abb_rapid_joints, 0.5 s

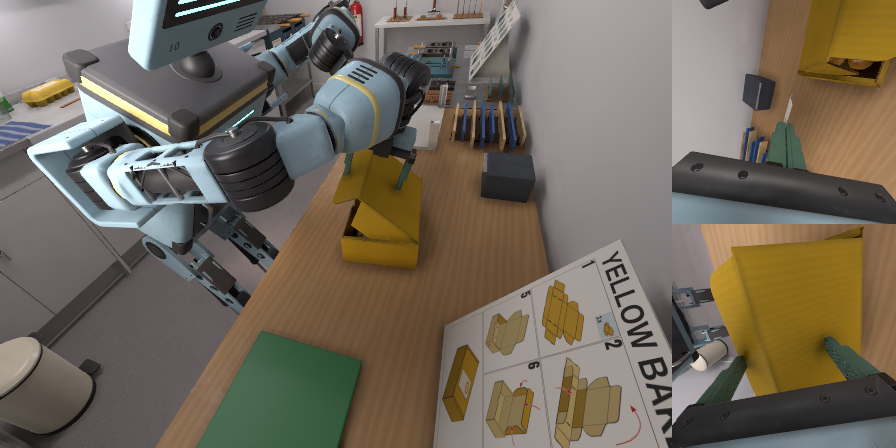R joints 130 6 -89 71 113 -103 -29, 499 1 155, -26 -3 -97, 96 10 -26, 108. L joints 149 54 -102 138 66 -81 -3, 484 206 209, 71 0 -70, -70 -1 -71, 0. Torso joints 380. Base. Camera 645 -554 533, -31 68 -67, 94 33 -9
T_ROB_R: MoveAbsJ [129.8,6.2,-89.5,70.9,112.8,-102.6,-28.9], vmax, fine, tool0;
T_ROB_R: g_MoveTo 108.2;
T_ROB_L: MoveAbsJ [149.5,54.2,-102.1,137.9,66.0,-80.8,-2.9], vmax, fine, tool0;
T_ROB_L: g_MoveTo 0.0;
Set_torso [379.8];
Set_base [0.0,0.0,0.0];

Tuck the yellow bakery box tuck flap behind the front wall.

T_ROB_R: MoveAbsJ [128.9,8.5,-90.8,78.3,109.3,-97.5,-25.1], vmax, fine, tool0;
T_ROB_R: g_MoveTo 108.1;
T_ROB_L: MoveAbsJ [149.6,54.2,-102.0,137.9,66.1,-80.8,-3.0], vmax, fine, tool0;
Set_base [0.0,0.1,0.0];
